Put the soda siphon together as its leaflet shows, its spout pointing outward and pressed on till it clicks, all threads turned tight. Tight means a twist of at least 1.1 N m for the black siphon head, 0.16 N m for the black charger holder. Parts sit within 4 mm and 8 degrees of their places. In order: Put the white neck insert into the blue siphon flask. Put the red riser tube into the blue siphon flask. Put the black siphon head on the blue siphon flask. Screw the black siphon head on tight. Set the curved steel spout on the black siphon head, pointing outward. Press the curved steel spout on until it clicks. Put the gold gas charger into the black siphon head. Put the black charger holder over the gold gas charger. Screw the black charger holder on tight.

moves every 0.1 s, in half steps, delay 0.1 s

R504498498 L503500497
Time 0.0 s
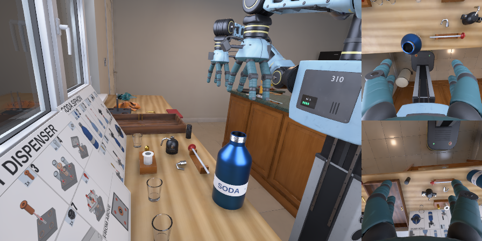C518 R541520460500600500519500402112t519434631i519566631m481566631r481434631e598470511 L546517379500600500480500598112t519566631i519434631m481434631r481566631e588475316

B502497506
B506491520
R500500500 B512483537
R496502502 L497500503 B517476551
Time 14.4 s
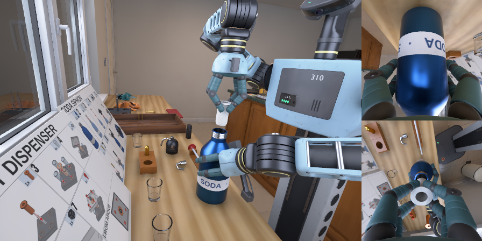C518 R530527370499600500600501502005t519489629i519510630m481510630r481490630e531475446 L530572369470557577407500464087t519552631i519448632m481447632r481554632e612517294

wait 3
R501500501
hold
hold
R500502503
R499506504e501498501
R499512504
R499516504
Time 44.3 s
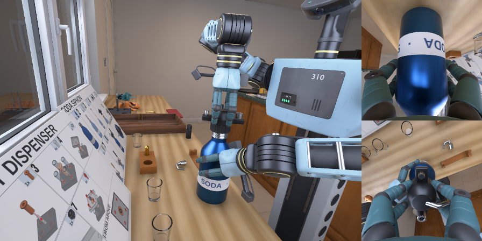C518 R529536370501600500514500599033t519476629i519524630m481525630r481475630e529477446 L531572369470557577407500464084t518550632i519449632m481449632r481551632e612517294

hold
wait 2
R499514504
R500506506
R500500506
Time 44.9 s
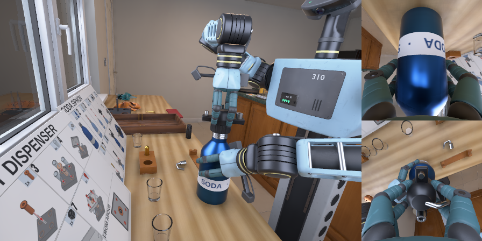C518 R529536369501600500514500599032t520476629i519524630m481525630r481474631e529478446 L531572368470557577407500464084t518550632i519449632m481449632r481551632e612517294

R500494506
R500494508
hold
R502500507
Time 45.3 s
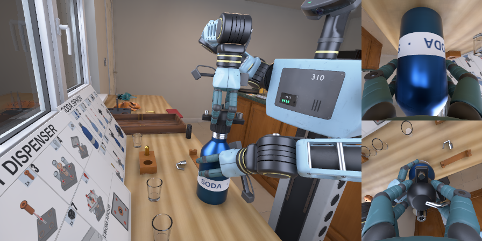C518 R529536370501600500514499599032t520476629i519524630m481525630r481474631e530477447 L531572368470557577407500464084t518550632i519449632m481449632r481551632e612517294

R502504504
R502512504
R500516503e500502497
R500516503e500502497
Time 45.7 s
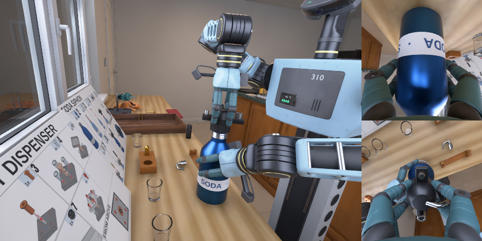C518 R530536370500600500514500599032t520476629i519524630m481525630r481474631e529477447 L531572369470557577407500464084t518550632i519449632m481449632r481551632e612517294

R500516503e500504497
R500518503e498506496
Re498506496
hold
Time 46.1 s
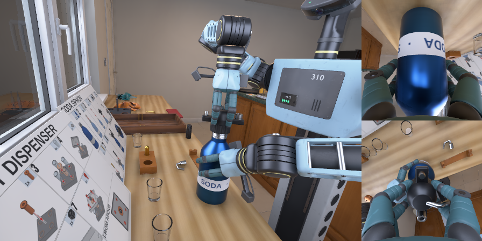C518 R530537371500600499514501599032t520476629i519524630m481525630r481475630e529477447 L531572369470557577407500464084t518550632i519449632m481449632r481551632e612517294

hold
R501508501
R501502501
R500498500
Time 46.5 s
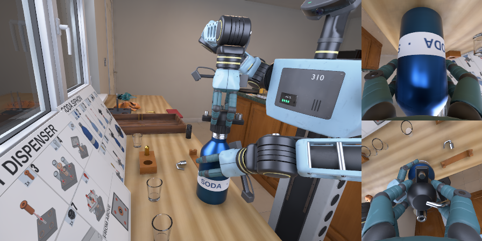C518 R530537371501600499514501599032t520476629i519524630m481525630r481475630e529477448 L531572369470557577407500464084t518550632i519449632m481449632r481551632e612517294

R500494500
hold
R503498500 Li499566477m499571475r499433477
R503504500
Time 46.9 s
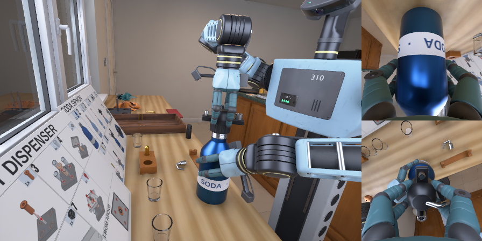C518 R529536370500600500513500599032t520476629i519524630m481525630r481475630e530477447 L530572369470557577407500464084t518550632i519449632m481449632r481551632e612517294

R501512501
R500514503
R500514503
hold
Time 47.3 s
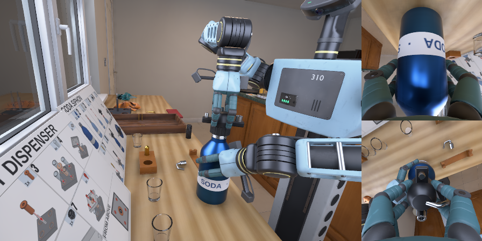C518 R530538370500600500514500599032t520476629i519524630m481525630r481475630e530477446 L531572369470557577407500464084t518550632i519449632m481449632r481551632e612517294

hold
hold
hold
hold
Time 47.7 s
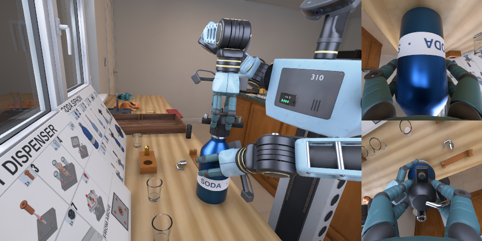C518 R530539370501600500514500599032t520476629i519525630m481525630r481475630e529478446 L530572369470557577407500464084t518550632i519449632m481449632r481551632e612517294

hold
R501502499500522500500 Lt501453490i499566477m499571475r499433477
R501502499500546500500 Li499566477m499571475r499433477
R501502499500582500500 Li499566477m499571475r499433477
R501502499500610500500e514478497 Li499566477m499571475r499433477
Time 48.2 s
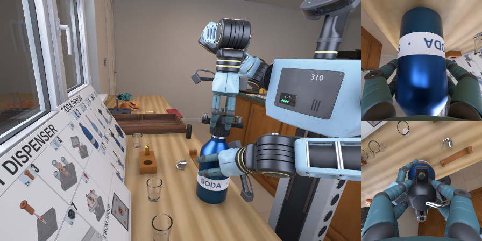C518 R530539370501600500523499597032t520476629i519524630m481525630r481475630e530477446 L530572369470557577407500464084t519550631i519449632m481449632r481551632e612517294

R501502499499630501500 Li499566477m499571475r499433477
R500502497499638501500
R500502497499640501500
R500502497500642500500
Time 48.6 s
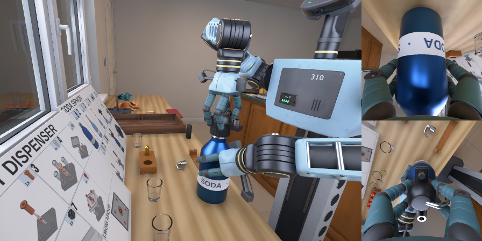C518 R530539370501600500577500564032t520476629i519524630m481525630r481475630e532473446 L531571369470556577407500464084t519550631i519449632m481449632r481551632e612517294

R500504497500642500500e528468491
R500504497499640501500
R499504499499622501500
R499504499499596501500t499529487i500456474m500456474r500545474
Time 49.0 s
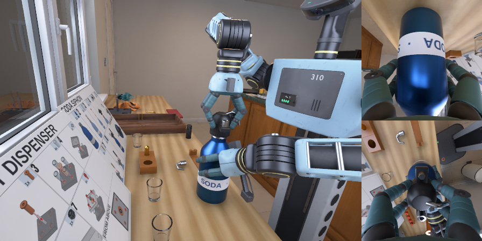C518 R530539370501600500600499492032t520476629i519524630m481525630r481475630e536469445 L531571369470556577407500464084t519550631i519449632m481449632r481551632e612517294

R497504497499562501500t500511497i500483495m500483495r500518495
Rt500499500i500501500m500501500r500499500
Rt500497500i500503500m500503500r500497500
R499504499500506500500t500495500i500504500m500504500r500495500
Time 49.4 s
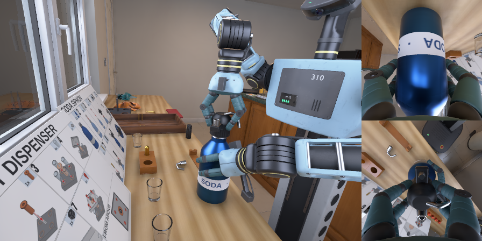C518 R530539370500600499588500452035t520475629i519526630m481527631r481474631e539466444 L531571369470556577407500464084t519549631i519449632m481449632r481551632e612517294

Rt499492501i500507500m500507500r500492500
Rt499491501i500508500m500506500r500494500 L500506500
Rt499495501i500508501
R500496503t499499501i500503501
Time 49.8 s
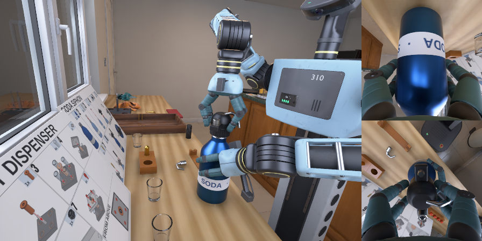C518 R529539370500600499587500450050t519467630i519533630m481533631r481467631e539466444 L531571369470556577407500464084t519549631i519449632m481449632r481551632e612517294

R500470503i500500501
R500444503500498500500i500498500
R500428503500492500500
R500428503501484499500
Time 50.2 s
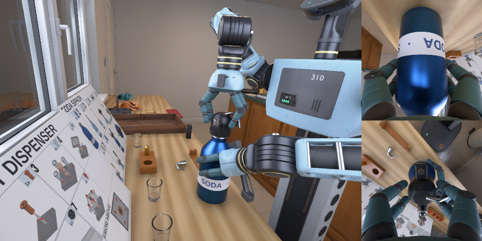C518 R530536370500600499587500450054t519466631i519535631m481534631r481466631e539465445 L531572369470557577407500464084t519549631i519449632m481449632r481551632e612517294

R500448503501472499500
R499468501501460499500
R499486501501430501500
R499496501500398500500
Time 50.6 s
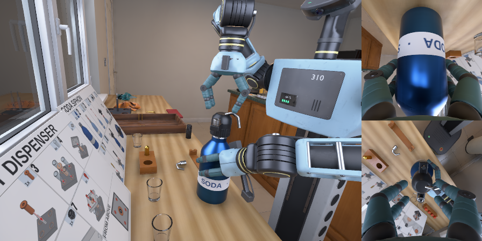C518 R530526370500600500593500462053t518466631i519535631m481535631r481466631e540464446 L531572369470557577407499464084t519549631i519449632m481449632r481551632e612517294

R500500503500376500500
R500500503500364500500e476526502
R501500501500362500500
R501500501500360500500
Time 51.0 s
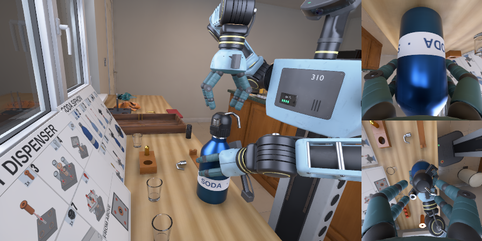C518 R529525370500600500597500523053t518466631i519535631m481535631r481466631e536468446 L531572369470557577407499464084t519549631i519449632m481449632r481551632e612517294

R500500500500360500500
R500500500499360501500
R499500501499360501500e483526500
R500500503500360500500
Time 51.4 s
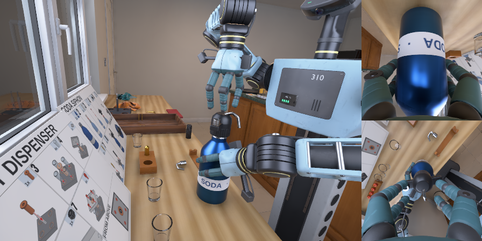C518 R530525370500600500553500585053t518466631i519535631m481535631r481466631e533472446 L531572369470557577407499464084t519549631i519449632m481449632r481551632e612517294

R500500503500360500500
R500500500500360500500
R500502500500358500500
R499500501500358500500e489522497
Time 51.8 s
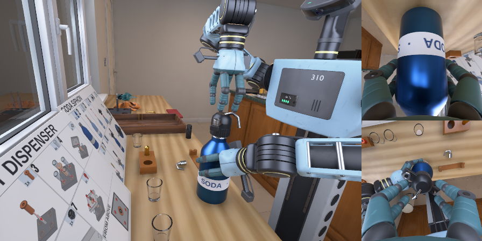C518 R530525370500600500478500597053t518466631i519535631m481535631r481466631e530476446 L531572369470557577407499464084t519549631i519449632m481449632r481551632e612517294

R500500503500360500500
R501500501500360500500
R501500501500360500500
R500500500500360500500
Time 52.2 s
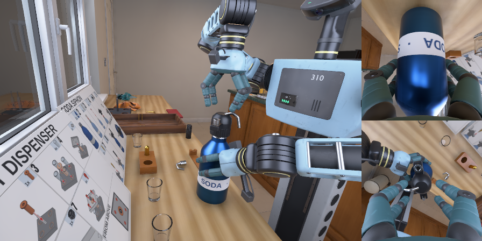C518 R530525370500600500415500553053t518466631i519535631m481535631r481466631e528480446 L531572369470557577407499464084t519549631i519449632m481449632r481551632e612517294

R499500501500360500500e491520497
R499500501500360500500
R499500501500360500500
R501500501500362500500
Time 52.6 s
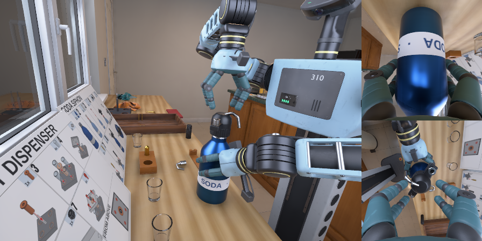C518 R529525370500600500403500478053t518466631i519535631m481535631r481466631e527484445 L531572369470557577407499464084t519549631i519449632m481449632r481551632e612517294

R500500503500380500500
R501500501500406500500
R499500501500440500500
hold
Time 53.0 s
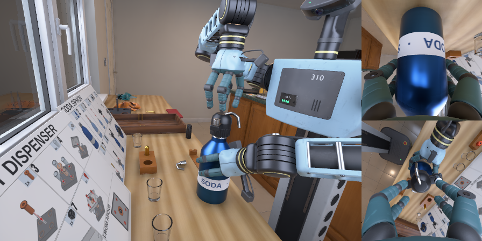C518 R530525370500600500439499421053t518466631i519535631m481535631r481466631e526487445 L531572369470557577407499464084t519549631i519449632m481449632r481551632e612517294

hold
hold
hold
hold
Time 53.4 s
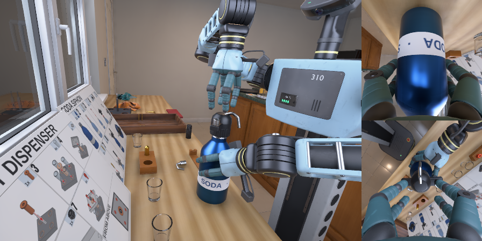C518 R529525370500600500450500413053t518466631i519535631m481535631r481466631e525487445 L531572369470557577407499464084t519549631i519449632m481449632r481551632e612517294

R503512503500498500500
R506524503
R504538504501498499500e494512503
R503546503e494514503
R501544501
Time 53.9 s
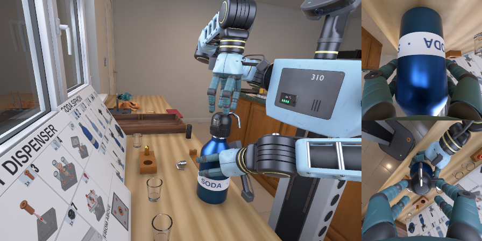C518 R530528370500600500451500413053t518466631i519535631m481535631r481466631e525489445 L531572369470557577407499464084t519549631i519449632m481449632r481551632e612517294

R501534501t500506500i500494500m500494500r500506500
R501520501t500512500i500488500m500488500r500512500
Rt500512500i500488500
Rt500505499i500492499m500493499r500508499
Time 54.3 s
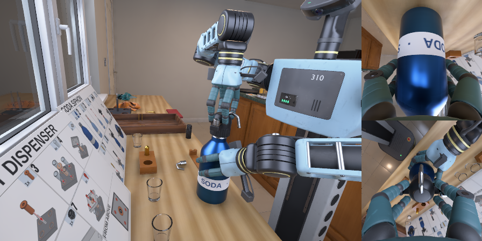C518 R530534370500600500451500413043t518471631i519530631m481530631r481470631e524490446 L531572369470557577407499464084t519549631i519449632m481449632r481551632e612517294

R499502501t500519493i500471489m500470489r500530489
Rt500533483i500452470m500451470r500548470
R499502501500502500500t500539477i500446458m500445458r500554458
R499502501500522500500i500448460m500446459
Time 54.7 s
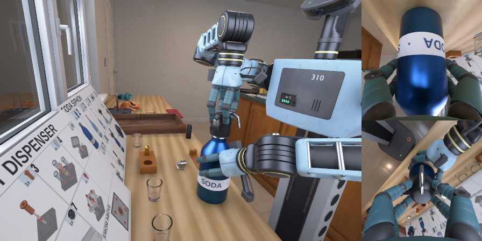C518 R530535370500600500451500413032t519477630i519525630m481526630r481475630e524491446 L531572369470557577407500464084t519549631i519449632m481449632r481551632e612517294

R499502501500546500500t499535480r500553459 Lt499452491r500433478
R499502501500582500500
R499502501500612500500
R499502501500632500500
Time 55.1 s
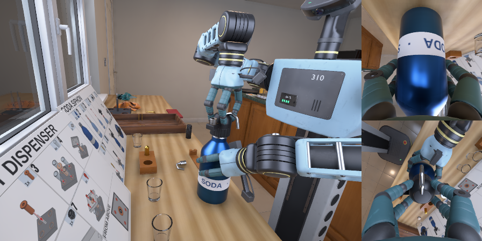C518 R530535370500600500429500430031t519478629i519524630m481526630r481475630e524490446 L531572369470557577407500464084t518549631i519449632m481449632r481551632e612517294

R499502501500640500500e506480503
R499502501500642500500
R499502504500642500500
R499502504499642501500
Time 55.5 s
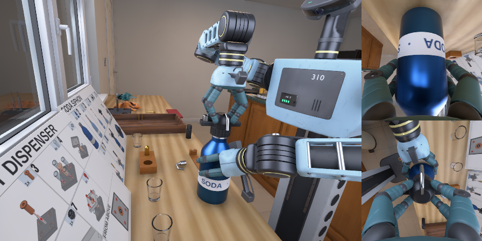C518 R530535370500600501400500498031t519478629i519524630m481526630r481475630e525487446 L531572369470557577407500464084t518549631i519449632m481449632r481551632e612517294

R499502504499644501500
R499502504499644501500e509476505
R500502506497644500500
R500502506500642500500
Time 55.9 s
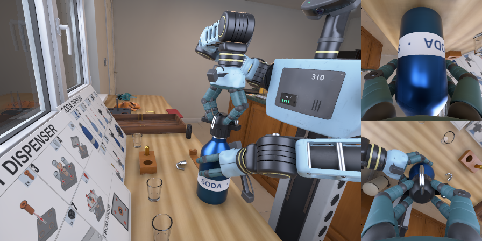C518 R530535370500600501429499570031t519478629i519524630m481526630r481475630e526484446 L531572369470557577407499464084t518550631i519449632m481449632r481551632e612517294

R502502504500642500500
R502502504500642500500
R503502506499642501500e514472502
R504502504499642501500
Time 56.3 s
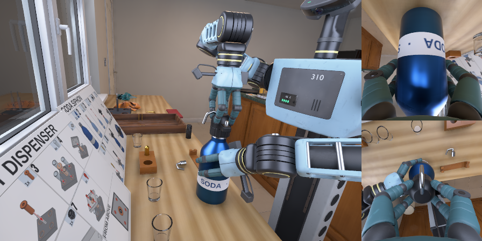C518 R530535370501600501500499600031t519478629i519524630m481526630r481475630e528481446 L530572369470557577407499464084t518550631i519449632m481449632r481551632e612517294

R504502504500644500500
R503502503501644501500
R504502501501644501500
R504502501501642501500e521470495
